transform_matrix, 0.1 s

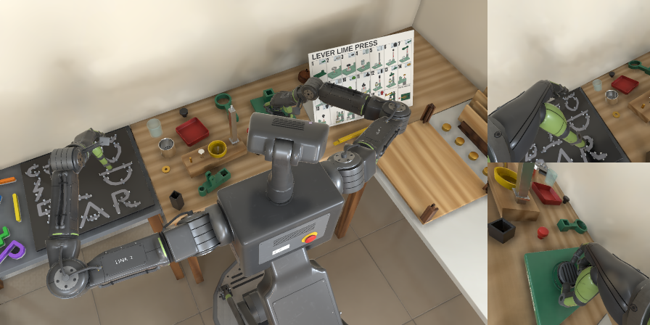R 505 -256 33, 3 6 -100, 76 64 6, 28, tips 15 18 107, 16 76 108, 6 45 63, -11 43 56, -22 42 51. L 441 381 265, 12 -31 -94, -99 5 -14, 96, tips 15 12 123, 21 -106 124, 4 -106 125, -13 -107 122, -28 -104 102. Base. Camera -429 274 1309, 52 -21 -83, -41 -91 -3
right matrix: -0.644 0.765 0.025 0.505 0.765 0.642 0.057 -0.256 0.027 0.056 -0.998 0.033; gripper: 0.028; thumb: 0.015 0.018 0.107; index: 0.016 0.076 0.108; middle: 0.006 0.045 0.063; ring: -0.011 0.043 0.056; little: -0.022 0.042 0.051
left matrix: -0.086 -0.990 0.115 0.441 -0.950 0.046 -0.310 0.381 0.302 -0.136 -0.944 0.265; gripper: 0.096; thumb: 0.015 0.012 0.123; index: 0.021 -0.106 0.124; middle: 0.004 -0.106 0.125; ring: -0.013 -0.107 0.122; little: -0.028 -0.104 0.102
base: 0.000 0.000 0.000

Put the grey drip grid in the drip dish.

right matrix: -0.644 0.765 0.025 0.505 0.765 0.642 0.059 -0.256 0.029 0.057 -0.998 0.033; gripper: 0.012; thumb: 0.015 0.025 0.106; index: 0.018 0.068 0.105; middle: 0.006 0.046 0.063; little: -0.021 0.042 0.051
left matrix: -0.148 -0.983 0.109 0.458 -0.948 0.109 -0.300 0.359 0.283 -0.148 -0.948 0.228
